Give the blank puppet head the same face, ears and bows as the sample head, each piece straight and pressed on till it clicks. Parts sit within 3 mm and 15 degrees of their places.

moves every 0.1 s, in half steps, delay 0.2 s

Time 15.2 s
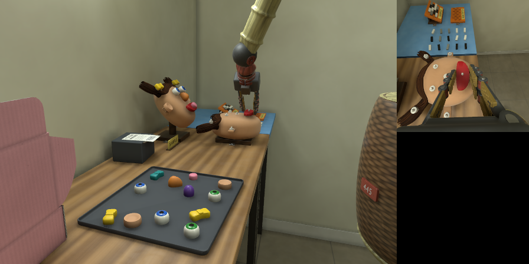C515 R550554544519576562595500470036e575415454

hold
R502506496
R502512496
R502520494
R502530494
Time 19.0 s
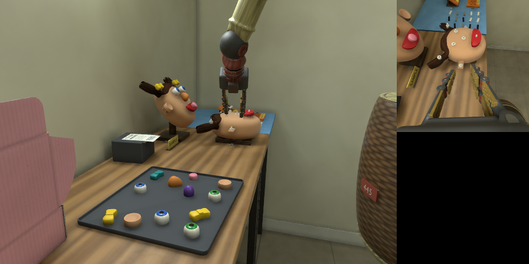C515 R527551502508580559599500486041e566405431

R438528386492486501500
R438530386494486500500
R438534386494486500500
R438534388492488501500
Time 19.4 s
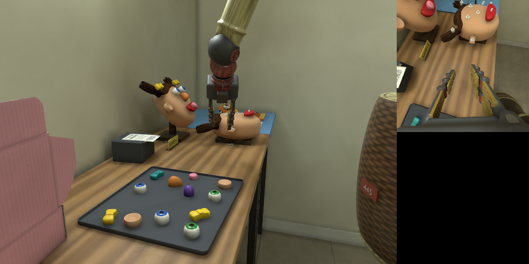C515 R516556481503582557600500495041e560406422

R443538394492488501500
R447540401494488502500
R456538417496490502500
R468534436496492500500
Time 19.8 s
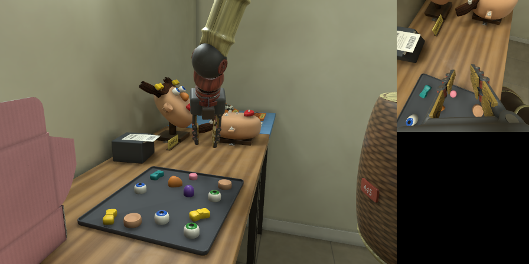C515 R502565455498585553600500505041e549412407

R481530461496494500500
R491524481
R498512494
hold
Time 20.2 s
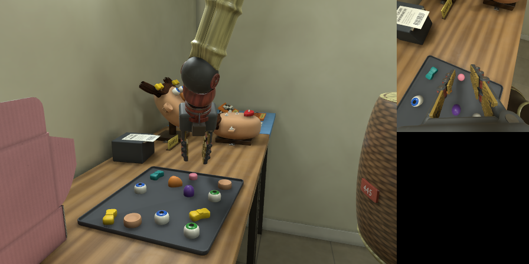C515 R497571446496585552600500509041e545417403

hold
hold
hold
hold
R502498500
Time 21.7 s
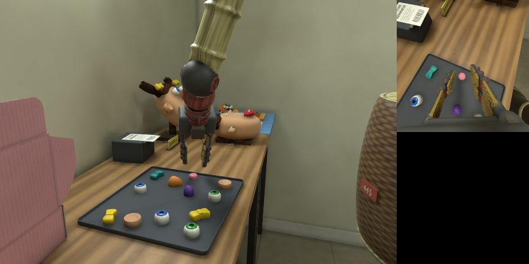C515 R496573446495586551600500509041e544418403

R496530500
R502532500
R502526500
R504516498
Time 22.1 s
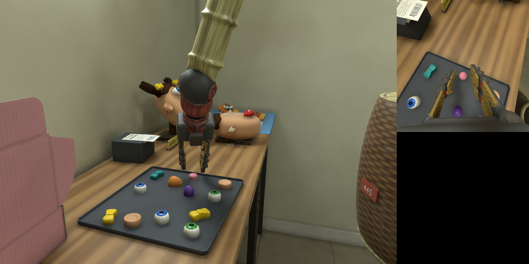C515 R495579446496586551600500509041e541425403

R502508500
R502502500
hold
hold
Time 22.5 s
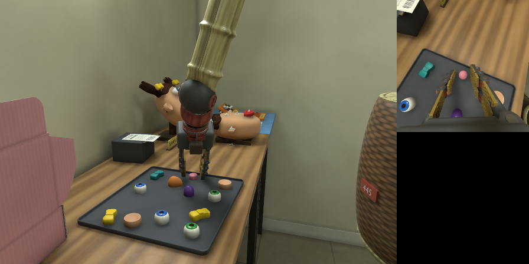C515 R495583446495586551600500509041e540427403

R502498500500500500472
Re482498505
hold
hold
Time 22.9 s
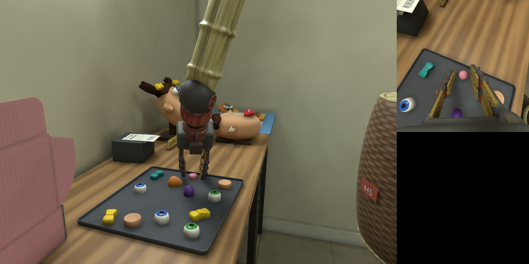C515 R495583446496586551600500509041e539427403

hold
R502496500
hold
hold
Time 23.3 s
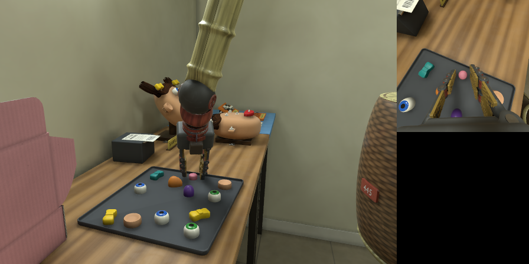C515 R495583446496586551600499509035e539426403

hold
hold
R504482500
R504468504
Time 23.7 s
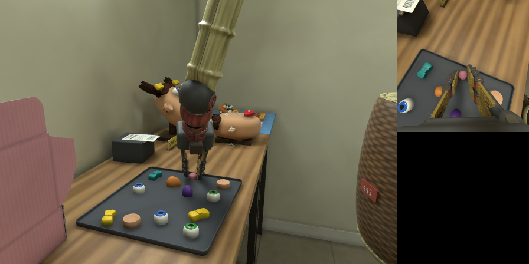C515 R495583446496586551600500509024e539426403

R503452522
R509444546500502500500
R515440577500504500500
R523444601500504500500
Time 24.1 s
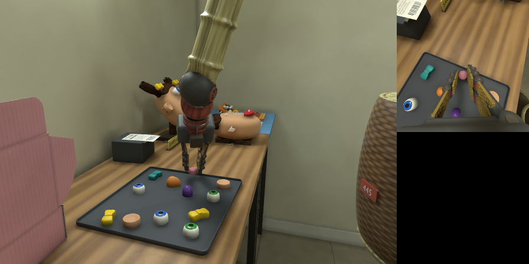C515 R495577447495586551600500509023e541422404

R525448613500504500500
R532452614500506500500
R537454612502506500500
R543456609502504500500
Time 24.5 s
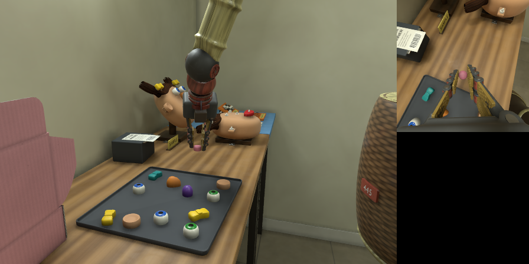C515 R499565467496586551600500507023e549413416

R547458607502504498500
R553458607502506500500
R559462604502506500500
R565462600502506500500
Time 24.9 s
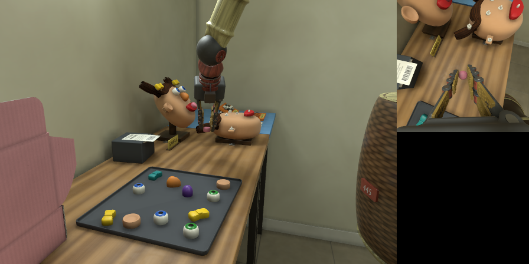C515 R507557492498586551600500503023e557408428

R571466598
R574466595502506500500
R580470591
R584472587500506500500
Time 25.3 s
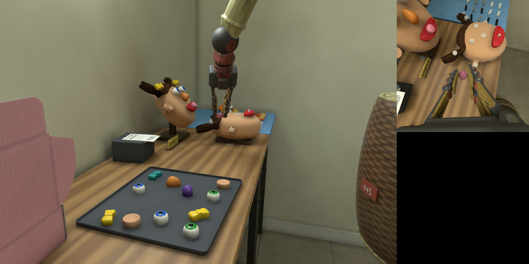C515 R520550514500586551600500499023e567405439

R586478581500506498500
R581482573502504498500
R572492557502504500500
R557498542
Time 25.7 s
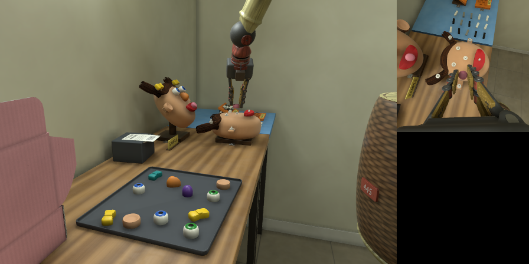C515 R537545534502586550600500495023e578402449

R538504526502502500500
R521508513
R510506503
hold
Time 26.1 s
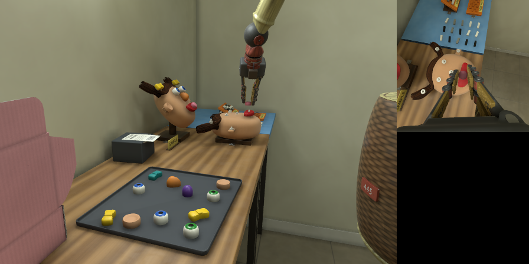C515 R549545545503586551600501494023e584403455

hold
hold
hold
hold
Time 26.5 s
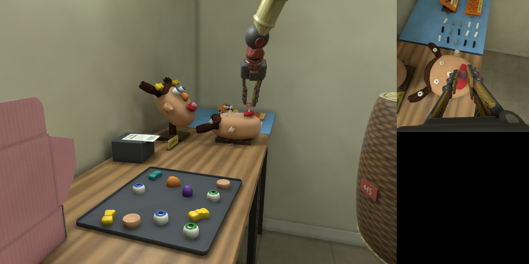C515 R550546546503586551600500493023e585404455

R502498496
R502498494
hold
hold
R504496498
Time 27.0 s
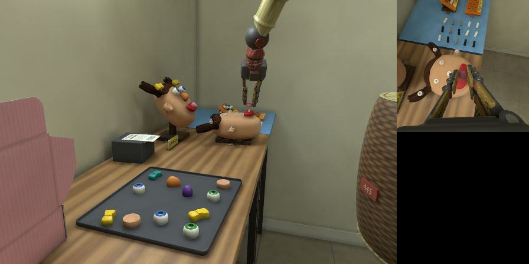C515 R550546545503586551600500493023e585404455

R504496498
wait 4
R502500498
R502504498
R500508498
R500506498
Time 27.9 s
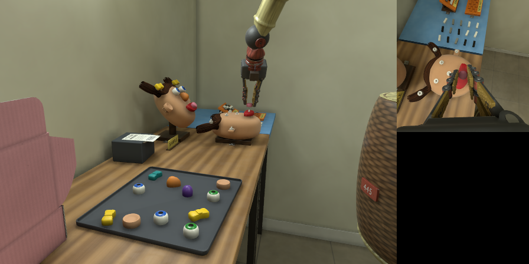C515 R550546545503586551600500493023e585404455

R502506498
R502506498
R504506496
R502506496
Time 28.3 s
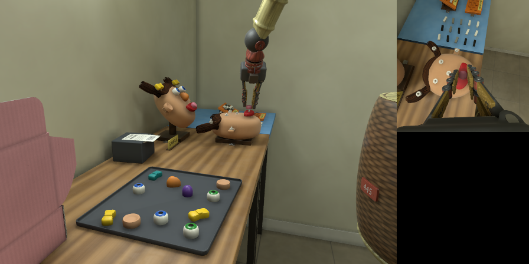C515 R550549545503586551600500493023e584406456

R502506498
R502506498
hold
hold
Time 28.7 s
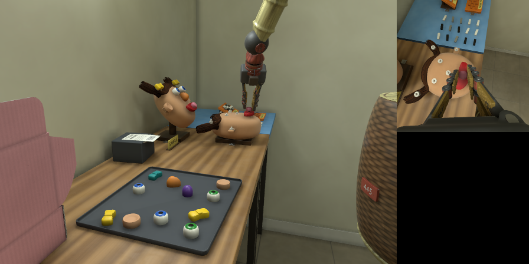C515 R550551545503586551600500493023e583408457

hold
R502506496
R502514496
R502522494
R502530494
